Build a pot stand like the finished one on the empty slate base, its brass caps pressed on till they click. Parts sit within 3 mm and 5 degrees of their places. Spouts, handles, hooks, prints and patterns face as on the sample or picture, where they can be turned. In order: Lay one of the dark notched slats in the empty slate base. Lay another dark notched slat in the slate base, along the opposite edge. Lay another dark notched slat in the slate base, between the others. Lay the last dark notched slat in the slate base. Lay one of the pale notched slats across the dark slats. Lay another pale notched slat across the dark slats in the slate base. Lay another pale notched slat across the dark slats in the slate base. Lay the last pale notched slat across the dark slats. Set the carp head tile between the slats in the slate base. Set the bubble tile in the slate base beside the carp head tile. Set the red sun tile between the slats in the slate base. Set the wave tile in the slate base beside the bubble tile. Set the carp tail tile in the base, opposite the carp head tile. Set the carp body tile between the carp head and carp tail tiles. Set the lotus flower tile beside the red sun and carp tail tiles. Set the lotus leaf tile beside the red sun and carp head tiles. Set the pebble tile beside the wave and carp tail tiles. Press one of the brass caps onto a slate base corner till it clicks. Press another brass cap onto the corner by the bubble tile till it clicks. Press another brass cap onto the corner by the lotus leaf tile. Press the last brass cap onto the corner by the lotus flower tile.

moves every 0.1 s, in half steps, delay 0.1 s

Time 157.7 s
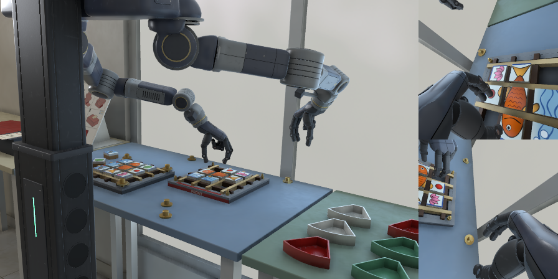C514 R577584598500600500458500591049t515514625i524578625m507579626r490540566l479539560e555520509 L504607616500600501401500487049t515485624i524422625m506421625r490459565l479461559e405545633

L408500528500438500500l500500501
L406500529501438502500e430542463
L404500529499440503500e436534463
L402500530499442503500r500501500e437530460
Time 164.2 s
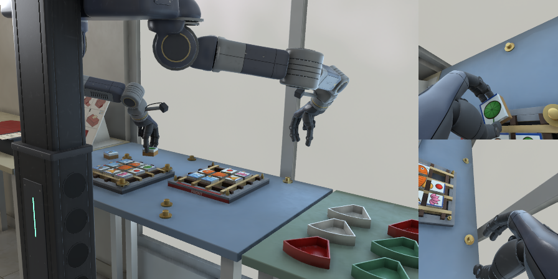C514 R577584598500600500458500591049t515514625i524578625m507579626r490540566l479539560e555520509 L449604637500600500475500403041t515481624i523425625m506425625r490457556l478458551e362544625

L606498473507520502500e607518527
L606500473509520501500e607512520
L606500473509520501500e606506512
L606498473509520501500e605500506
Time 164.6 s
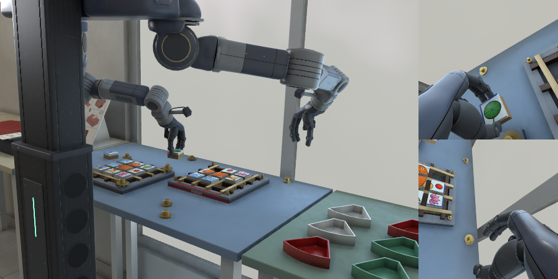C514 R577584598500600500458500591049t515514625i524578625m507579626r490540566l479539560e555520509 L473604632498600506460505408041t515481624i523425625m506425625r490457556l478458551e386548631

L606500473509520501500e604496498
L604502474507520502500e601492490
L596506477507518502500e591492486
L581512481507516502500e577494483
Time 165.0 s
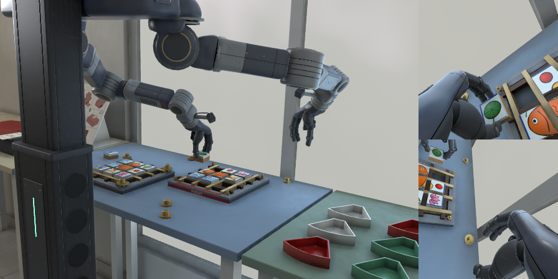C514 R577584598500600500458500591049t515514625i524578625m507579626r490540566l479539560e555520509 L497605627497599512447508416041t515481624i523425625m506425625r490457556l478458551e409547631

L557516486504512500500e554498483
L528520493504506499500e527502487
L506516498
hold
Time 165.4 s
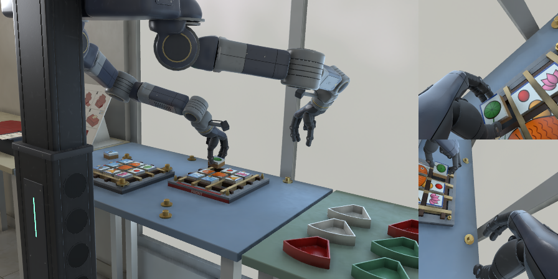C514 R578584598500600500458500591049t515514625i524578625m507579626r490540566l479539560e555520509 L508609624497599515441511420041t515481624i523425625m506425625r490457556l478458551e422547627

hold
hold
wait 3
L496498501
hold
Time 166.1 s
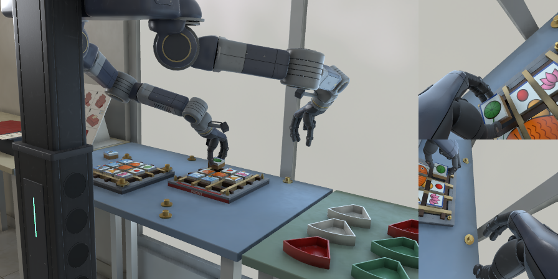C514 R577584598500600500458500591049t515514625i524578625m507579626r490540566l479539560e555520509 L507609624498599516441511420041t515481624i523425625m506425625r490457556l478458551e421547627

hold
Lt499492499
hold
hold
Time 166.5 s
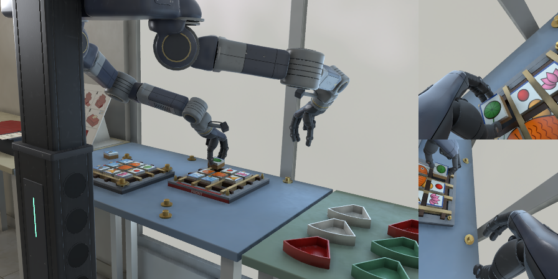C514 R577584598500600500458500591049t515514625i524578625m507579626r490540566l479539560e555520509 L507609624498599516441511420041t514481624i523425625m506425625r490457556l478458551e421547627

L496502500502500499500
L496506500504500500500
L496508500504500500500
L497508499t502492499
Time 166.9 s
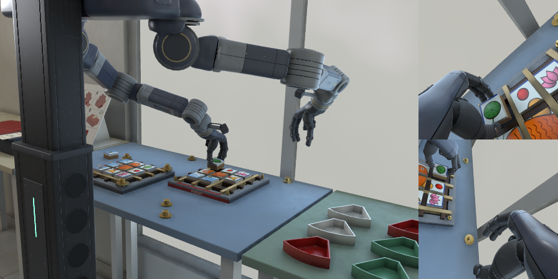C514 R577584598500600500458500591049t515514625i524578625m507579626r490540566l479539560e555520509 L507611625497598518441513420041t514481624i523426625m506425625r490457556l478458551e422548626

L498508494
L499508492
L499506496493498498500
L496506501486498497500
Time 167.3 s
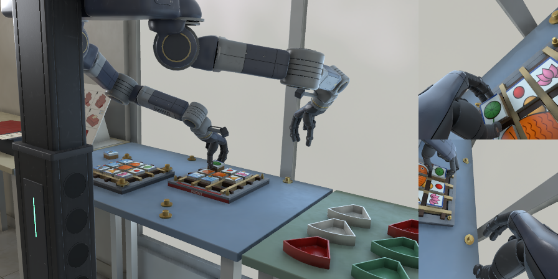C514 R577584598500600500458500591049t515514625i524578625m507579626r490540566l479539560e555520509 L507613624498598517441513420041t515481624i523426625m506425625r490457556l478458551e422549626

L494506507484500498500
L496506506484502498500
L496506506488500496500
L498504505492500497500
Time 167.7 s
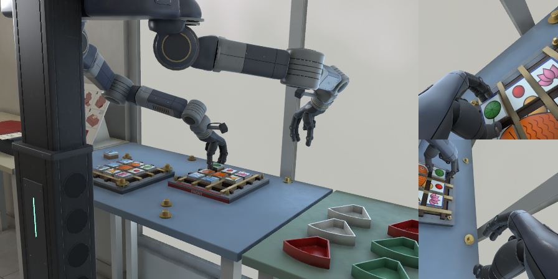C514 R577584598500600500458500591049t515514625i524578625m507579626r490540566l479539560e555520509 L507615625500600505442504419041t515481624i523425625m506425625r490457556l478458551e418550627

L497502503495500498500
hold
hold
R488498498 Lt500494500i500503500m500503500
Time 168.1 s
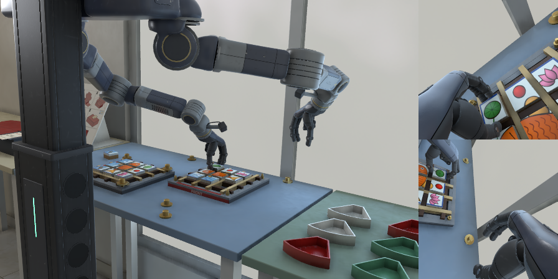C514 R577584598500600500458500591049t515514625i524578625m507579626r490540566l479539560e555520509 L507615625500600502442502419041t515481624i523425625m506425625r490457556l478458551e417550627

R474498495 L497496499t500498500i500501500m500501500
R458498493 L497488499t500501500i500499500m500499500
R442496490 L496480500498500501500t500502500i500498500m500498500
R428498487499500498500 L496470501t500502500i500497500m500497500e502482510
